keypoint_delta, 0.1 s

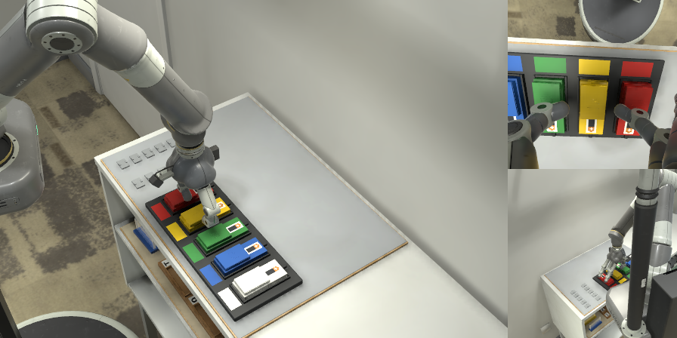R -156 1174 1109, 0 100 1, -55 -1 83, 67, tips 0 -47 170, 30 120 161, 0 44 174, -30 119 161. Base. Camera 1248, -2 69 72, 100 2 0

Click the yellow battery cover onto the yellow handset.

R512490484511494479503506491t500496506i500504496m500504504r500505496 B500500500
